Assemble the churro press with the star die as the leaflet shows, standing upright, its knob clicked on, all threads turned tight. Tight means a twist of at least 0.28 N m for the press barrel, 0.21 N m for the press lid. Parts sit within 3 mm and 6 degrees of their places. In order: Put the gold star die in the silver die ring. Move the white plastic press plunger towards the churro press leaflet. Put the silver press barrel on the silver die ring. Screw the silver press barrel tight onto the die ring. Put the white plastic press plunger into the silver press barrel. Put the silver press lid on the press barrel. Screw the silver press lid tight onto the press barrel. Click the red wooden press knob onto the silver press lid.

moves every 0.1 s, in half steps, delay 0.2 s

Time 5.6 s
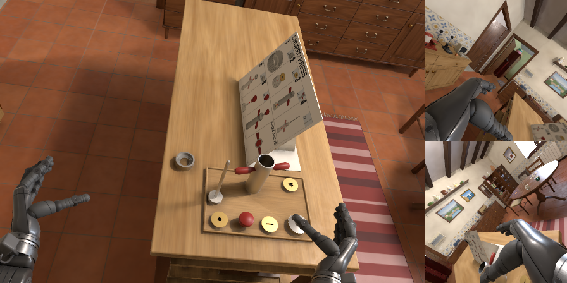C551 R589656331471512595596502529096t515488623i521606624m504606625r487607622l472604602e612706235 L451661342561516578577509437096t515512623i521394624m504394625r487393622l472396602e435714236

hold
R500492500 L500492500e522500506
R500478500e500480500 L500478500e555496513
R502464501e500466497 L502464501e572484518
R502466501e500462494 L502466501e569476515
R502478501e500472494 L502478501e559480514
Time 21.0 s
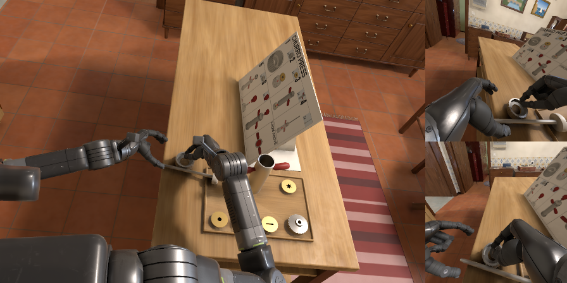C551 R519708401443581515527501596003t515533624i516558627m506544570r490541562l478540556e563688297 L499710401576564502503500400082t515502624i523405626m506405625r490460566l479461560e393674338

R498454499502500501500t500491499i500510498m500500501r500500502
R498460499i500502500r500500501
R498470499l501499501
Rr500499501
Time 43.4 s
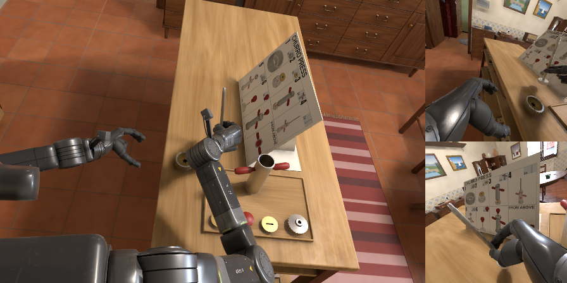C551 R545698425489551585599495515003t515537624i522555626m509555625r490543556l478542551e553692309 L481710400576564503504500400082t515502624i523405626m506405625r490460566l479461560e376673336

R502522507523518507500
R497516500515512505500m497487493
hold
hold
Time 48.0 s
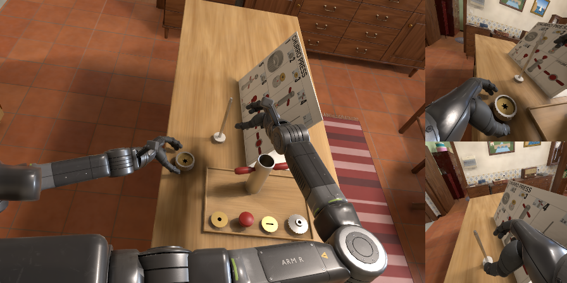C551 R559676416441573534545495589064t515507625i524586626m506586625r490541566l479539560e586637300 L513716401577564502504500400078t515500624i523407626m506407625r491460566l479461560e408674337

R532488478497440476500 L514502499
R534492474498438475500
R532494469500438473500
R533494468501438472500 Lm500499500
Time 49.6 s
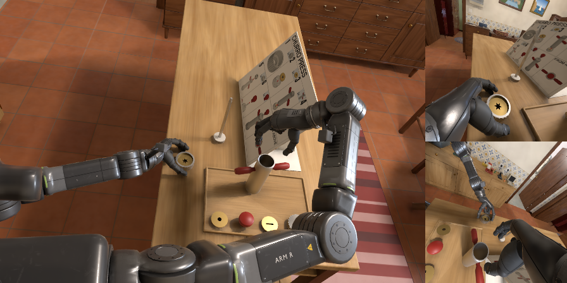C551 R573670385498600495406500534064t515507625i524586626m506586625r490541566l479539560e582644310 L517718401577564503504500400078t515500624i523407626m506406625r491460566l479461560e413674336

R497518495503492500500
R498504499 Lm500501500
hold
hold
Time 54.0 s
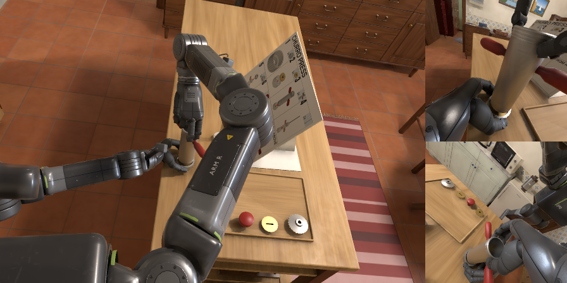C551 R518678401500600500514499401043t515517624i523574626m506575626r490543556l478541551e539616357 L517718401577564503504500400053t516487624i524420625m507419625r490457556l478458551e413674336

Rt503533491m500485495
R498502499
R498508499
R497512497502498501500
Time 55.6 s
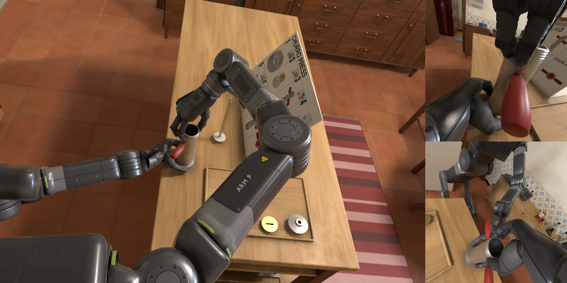C551 R518682401500600500407500463042t515517624i524574626m506575625r490543556l478541551e564619340 L517718401577564503504500400053t516487624i524420625m507419625r490457556l478458551e413674336

R500500500500608500500e553492430
R498498499500596500500
R497498500503584500500
R498500499503578500500e517480465
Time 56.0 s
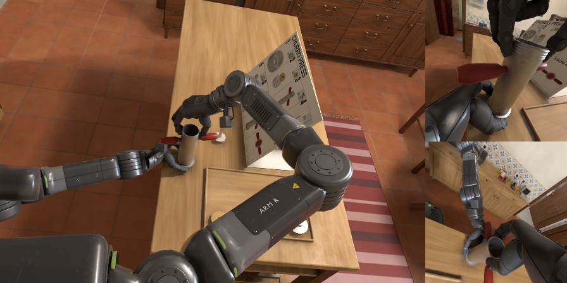C551 R518682401501600500404501529042t515517624i524574626m506575625r490543556l478541551e573619329 L517718401577564503504500400053t516487624i524420625m507419625r490457556l478458551e413674336

R498500499500576500500e510490479
R498500499498574499500e509506487
R500500500498572499500e505520497
R500500500500566500500t501531492
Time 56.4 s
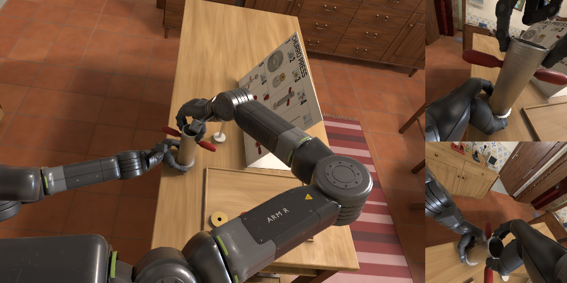C551 R518682401501600500440501580042t515517624i524574626m506575625r490543556l478541551e578617321 L517718401577564503504500400053t516487624i524420625m507419625r490457556l478458551e413674336

R500498500500560500500
R500498500501540498500
R500498500501518498500
Rt503530492i498485496m500486496
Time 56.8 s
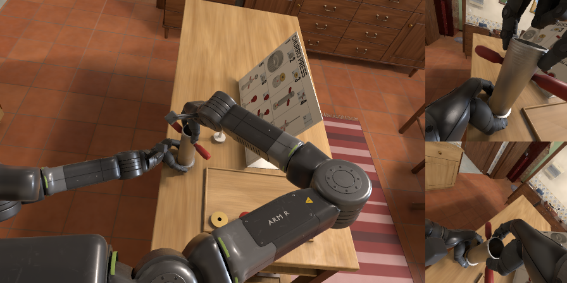C551 R518682401500600500476501597042t514517624i524574625m506575625r490543556l478541551e577618322 L517718401577564503504500400053t516487624i524420625m507419625r490457556l478458551e413674336

hold
hold
Rt497490499i501513500m501511500
Rt495480499i500513501m501519502
Rt495478499i501519500m501519502
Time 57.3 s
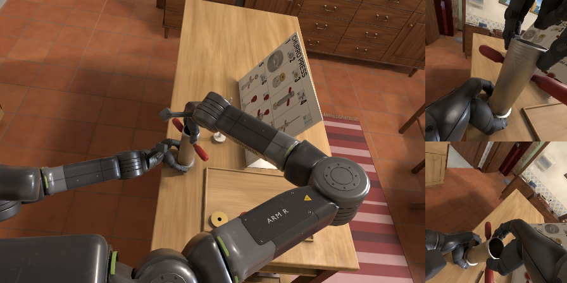C551 R518682401501600500484500599043t514517624i524574625m506575625r490543556l478541551e577618323 L517718401577564503504500400053t516487624i524420625m507419625r490457556l478458551e413674336

Rt497483499i502519498m500519500
R497498497t499498500i501519497m499520498
Rt500504500i500519495m498520497
Rt501508501i499518493m498519495
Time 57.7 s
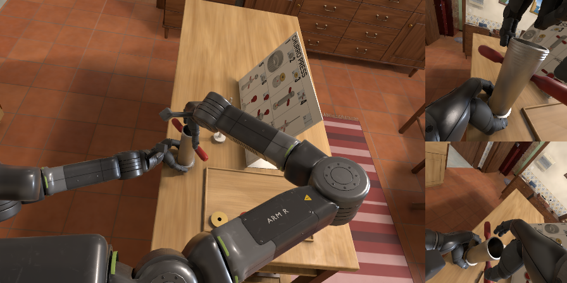C551 R518682402501600500484500599089t509495623i525597625m507599627r490543556l478541551e577618323 L517718401577564503504500400053t516487624i524420625m507419625r490457556l478458551e413674336

Ri499518492m499519493
Rt501504500i500517490m499519491
Ri501514491m500516492
Rt500501500i500507495m500511494
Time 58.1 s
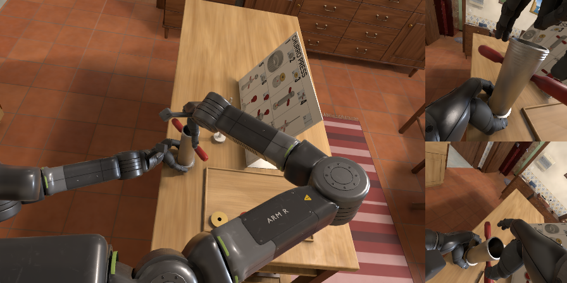C551 R518682401501600500484500599096t510502624i525622616m505625620r490543556l478541551e577618323 L517718401577564503504500400053t516487624i524420625m507419625r490457556l478458551e413674336

Ri500507494m500508496
R498498499i500506494m500506497
Ri501506494m500506497
Rm500505497
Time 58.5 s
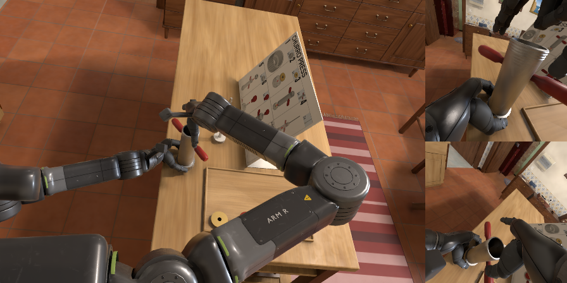C551 R518682401501600500484500599096t510503624i525633608m505641612r490543556l478541551e577618323 L517718401577564503504500400053t516487624i524420625m507419625r490457556l478458551e413674336

R497500497
Ri500501499
hold
hold
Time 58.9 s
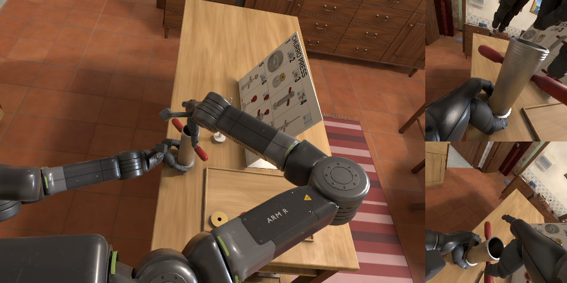C551 R518682401501600500484500599096t510504624i526638603m505646609r490543556l478541551e577618323 L517718401577564503504500400053t516487624i524420625m507419625r490457556l478458551e413674336

R500490500489502498500
R500482503473502495500
R500472506454500492500
R503466505441500489500
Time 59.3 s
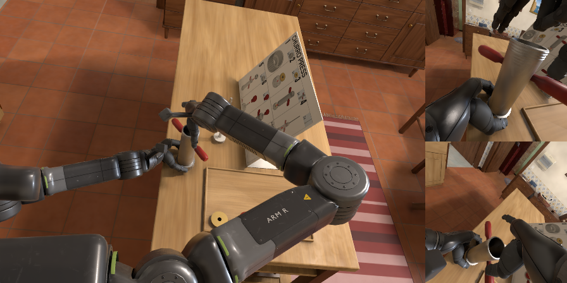C551 R518681401502600495485505599096t510504624i526638603m505647609r490543556l478541551e575616326 L517718401577564503504500400053t516487624i524420625m507419625r490457556l478458551e413674336

R510462501434500488500
R517462496430500489500
R521466491427500490500e418482570
R525472490431500488500
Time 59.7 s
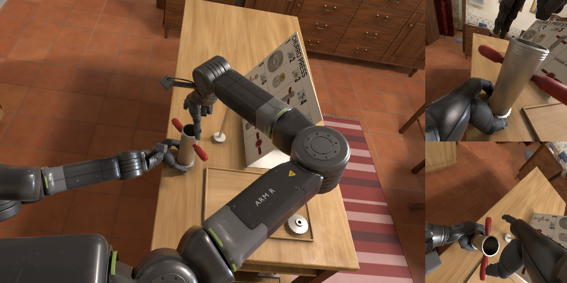C551 R520675401508589455487546588096t510504624i526638603m505647609r490543556l478541551e563609339 L517718401577564503504500400053t516487624i524420625m507419625r490457556l478458551e413674336

R542500476451500492500
R561526457474500496500
R564526426
R543510405
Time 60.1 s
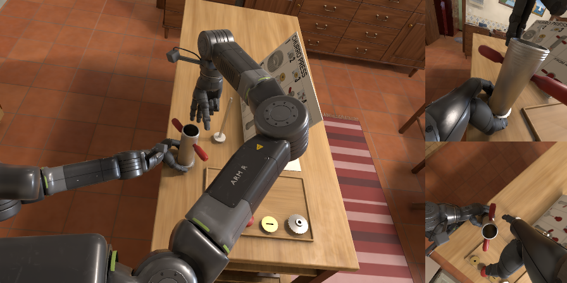C551 R525671398512565425490576564096t510504624i526638603m505647609r490543556l478541551e553609347 L517718401577564502503500400053t516487624i524420625m507419625r490457556l478458551e413674336

R504498398e567498431
R466498402e545496449
R428498424e514492481
R404500451e487490512
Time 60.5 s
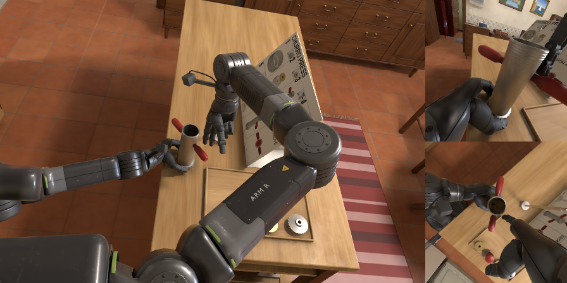C551 R534674378512562422490579561096t510504624i526638603m505647609r490543556l478541551e569611333 L517718401577564503504500400053t516487624i524420625m507419625r490457556l478458551e413674336

R395498493i503497503e455486546
R399498531i504497503e436486561
R420500568i505498502e423490568
R451500590i504500500
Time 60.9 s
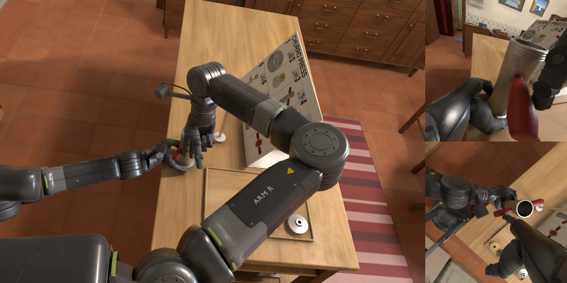C551 R515674371513561422490579561096t510504624i525637604m505647609r490543556l478541551e561608340 L517718401577564502503500400053t516487624i524420625m507419625r490457556l478458551e413674336

R496500600i499502498m500502497
R532498597i497502498m501504495
R570500572m500505494 Lt503453484m499523494
R592500543i498501499m500505495e507510498
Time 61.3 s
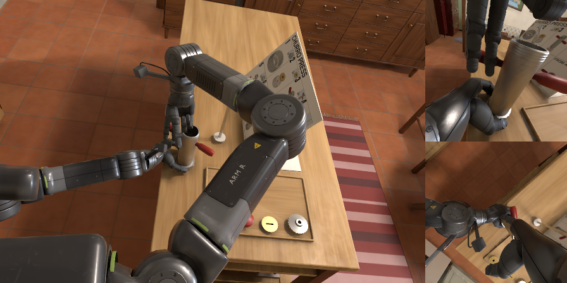C551 R509674390513561422490579560096t510504624i528637604m505645609r490543556l478541551e548610351 L517718401577564502503500400053t516487624i524420625m507420625r490457556l478458551e413674336

R605498501m499503498
R597496465m497499503
R573498425m496494507
R543498405m495489511
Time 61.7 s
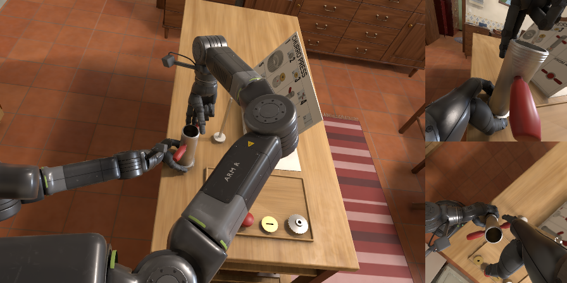C551 R527675396512561422490579560096t510504624i526638603m506652603r490543556l478541551e555611347 L517718401577564502503500400053t516487624i524420625m507419625r490457556l478458551e413674336

R500498397i500499501m498491508e566500433
R463498402i499497503m502499500e542496452
R425498424i499495505m503504495e512492484
R405498454i500494506m502505495e483490517
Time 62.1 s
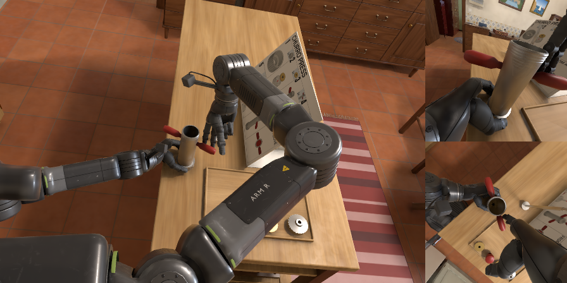C551 R533675378512562423490578561096t510504624i525640601m501641614r490543556l478541551e569611333 L517718401577564502503500400053t515487624i525420625m507419625r490457556l478458551e413674336

R393498498i502496504m501503497e454486547
R400498535i504500501e431484564
R423500571i504505495
R454500593i504507493
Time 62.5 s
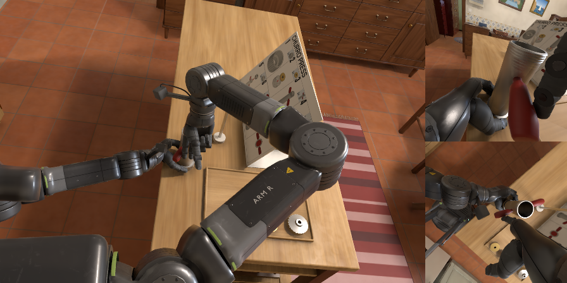C551 R515675371513561422490579561096t510504624i525633608m504646609r490543556l478541551e561608340 L517718401577564502503500400053t515487624i524420625m507419625r490457556l478458551e413674336

R500500601i500506494m503503498
R537498595i498504496m504505496
R574500570i497500500m502503497e485516514
R593498539i498498502m499502498e511510496
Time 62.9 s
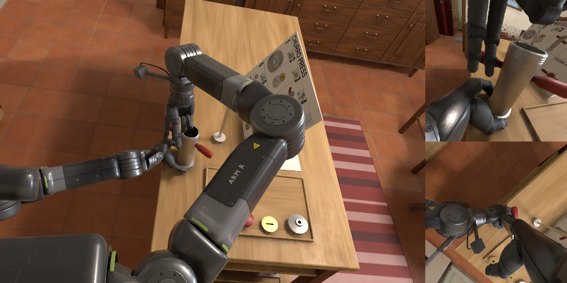C551 R509675390512561422490579560096t510504624i528640601m506647609r490543556l478541551e548611351 L517718401577564502503500400053t516487624i524420625m507419625r490457556l478458551e413674336

R605498495m495499500e545502473
R598498460m493497501
R571498424m491496502
R537498402m494495503
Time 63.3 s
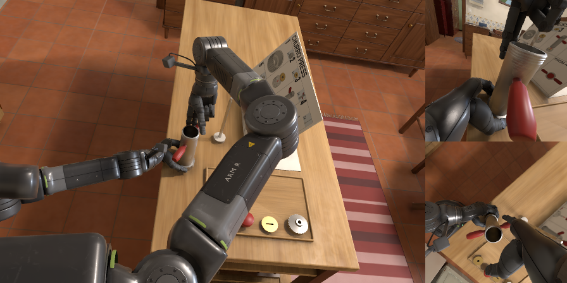C551 R528676396512561422490579560096t510504624i526639603m505648607r490543556l478541551e556612346 L517718401577564502503500400053t516487624i524420625m507419625r490457556l478458551e413674336

R495498395m499497504
R459498401i500496503m504501501e541498453
R424498426m506503499e509492487
R403498459i501496503e479484519
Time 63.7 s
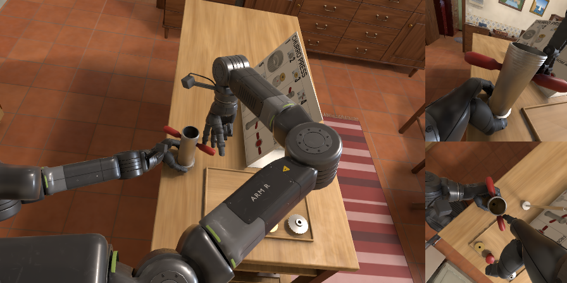C551 R533676377512562423490578561096t510504624i525640601m499644610r490543556l478541551e569612333 L517718401577564502503500400053t515487624i525420625m507419625r490457556l478458551e413674336

R402498494i502498502m502501499
R414498523i504501500
R436498543i502502499
R453498552i501503497
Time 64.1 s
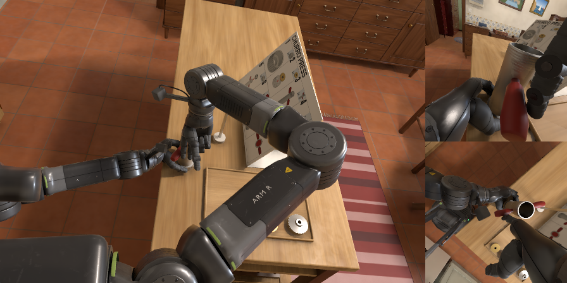C551 R515676371513562422490579561096t510504624i526635605m504647609r490543556l478541551e562609339 L517718401577564502503500400053t515487624i524420625m507419625r490457556l478458551e413674336

R471500552i499504496
R484500549i499502498m502502498
R496498547i499500500m502503496 Lt505453484
R502492544m502504495
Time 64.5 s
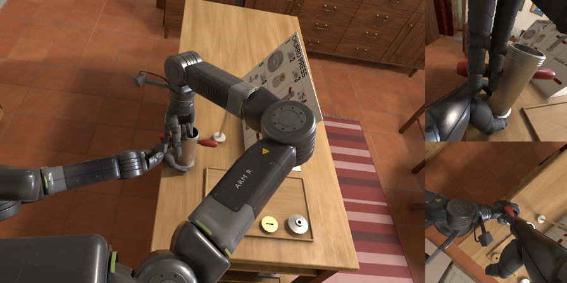C551 R507676381513561422490579560096t510504624i527640602m504646610r490543556l478541551e553609347 L517718401577564502503500400053t515487624i524420625m507419625r490457556l478458551e413674336

R500468527m501505495e482488508
R499442507m499503497e493472496
R497434495m498500501
R497448492m498497503
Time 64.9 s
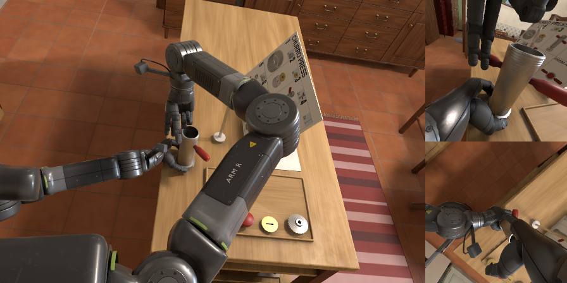C551 R507672389512561422490579560096t510504624i526639602m506650605r490543556l478541551e549607349 L517718401577564502503500400053t516487624i524420625m507420625r490457556l478458551e413674336

R498470493m499497504
hold
R498496499m500499501
hold
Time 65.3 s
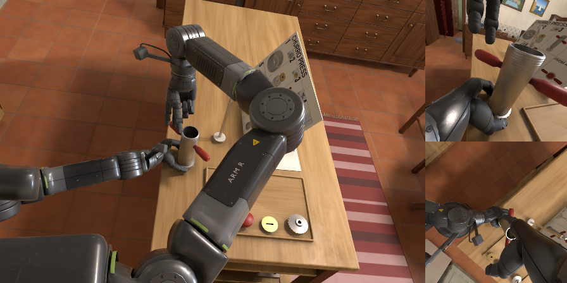C551 R507664388512562422490579561096t510504624i526639602m504648608r490543556l478541551e549605348 L517718401577564503503500400053t516487624i524420625m507420625r490457556l478458551e413674336

hold
Rt500499500i499498502
Rt501496500i498492507m500494504r500497503
Rt503491500i497483514m500483511r500495525l503494511
Rt505487500i496474518m500470515r498518557l502499538
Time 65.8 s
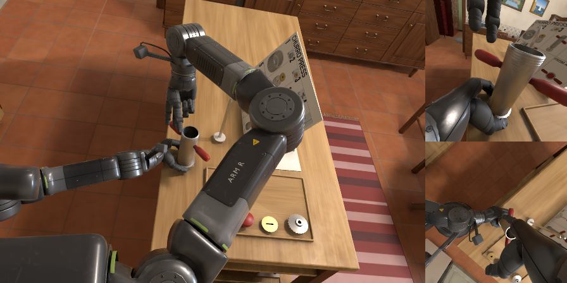C551 R507663388512561422490579561096t510504624i526638603m504647608r490543556l478541551e549605348 L517718401577564503503500400053t516487624i524420625m507420625r490457556l478458551e413674336

Ri497475515m500474511r496557560l497528555
Ri498484508m500481506r498568537l488564539
Rt501497499m500488502l491557515
Rl496536494
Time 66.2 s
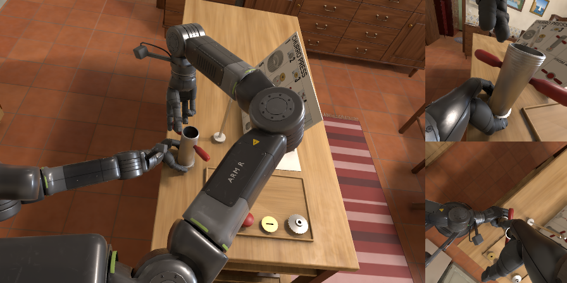C551 R507663388512561422490579561096t514490624i521609623m504616624r487574621l476551603e549605348 L517718401577564503503500400053t516487624i524420625m507420625r490457556l478458551e413674336

Rr500506499l501511495
R500500500504496501500l502507496
R505504504513488506500
R511508509525474514500
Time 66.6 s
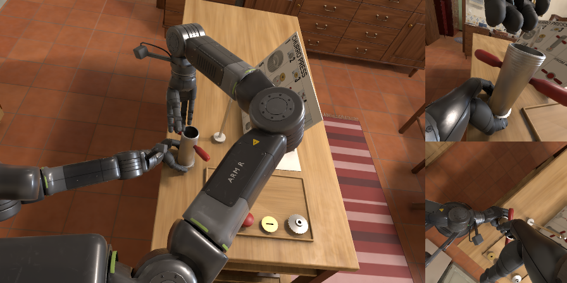C551 R507664388513562422490579561096t515488623i521606624m504607625r488606622l472599605e549605348 L517718401577564503503500400053t516487624i524420625m507420625r490457556l478458551e413674336

R517514514540462521500
R521518518550452528500e570520450
R525522519556446530500e579532439
R525524519556442533500e579544433
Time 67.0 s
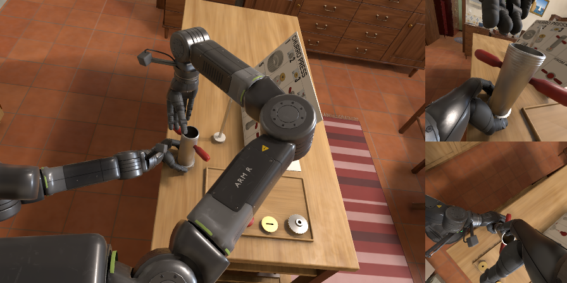C551 R510667392519578440469563571096t515488623i521606624m504607625r488607622l472604602e559607341 L517718401577564503503500400053t516487624i524420625m507420625r490457556l478458551e413674336

R527526518552438535500
R523522510541432533500
R518516500526424531500
R512518495516420527500
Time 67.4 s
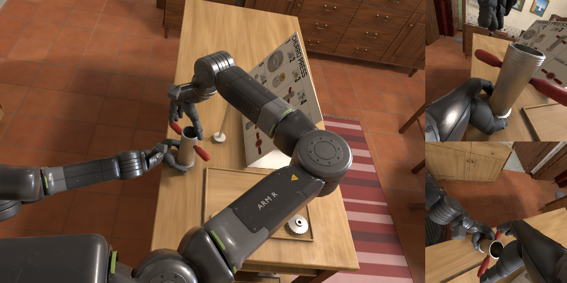C551 R515673397516597481428524566096t515488623i521606624m504607625r488607622l472604602e573617329 L517718401577564503504500400053t516487624i524420625m507420625r490457556l478458551e413674336

R510528495512422523500
R507544495510440516500e494526513
R504558495505468510500e495520509
R500558497
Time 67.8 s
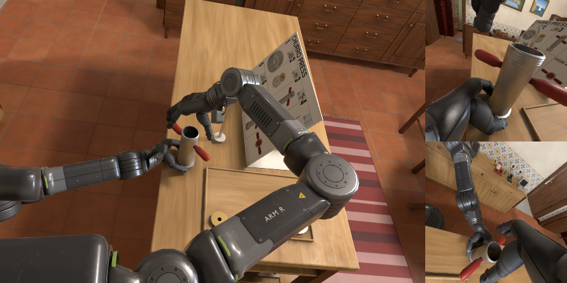C551 R517677397504600497404505526096t515488623i521606624m504607625r488607622l472604602e575623328 L517718401577564503504500400053t516487624i524420625m507420625r490457556l478458551e413674336

R500548497500498500500
R498530499500506500500
R497512497500522500500
R494502498501544498500
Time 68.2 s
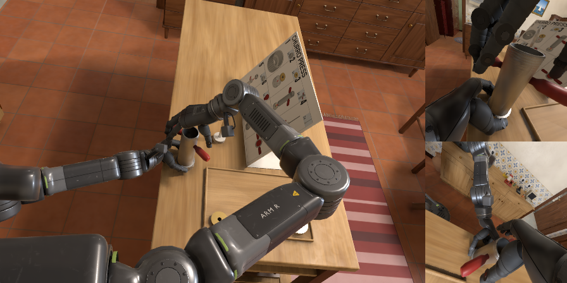C551 R518689397500600500401500512096t515488623i521606624m504607625r488607622l472604602e574627330 L517718401577564503504500400053t516487624i524420625m507420625r490457556l478458551e413674336

R490496499501564498500
R490496502500574500500e519486466 Le506500500
R490496502502572501500
R490496502502566501500
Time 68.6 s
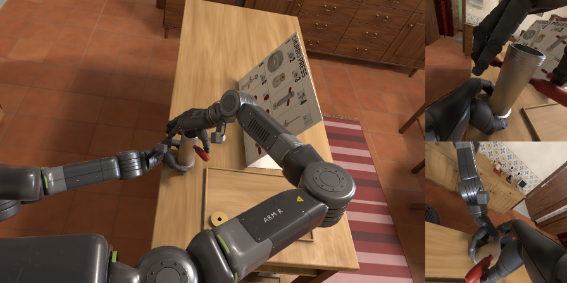C551 R517690398501600500410501544096t515488623i521606624m504607625r488607622l472604602e577626324 L517718401577564503504500400053t516487624i524420625m507420625r490457556l478458551e413674336

R493498502500558500500
R495498503500548500500r499499499
R495496503500538500500
R496496502500530500500t503501501r498499500
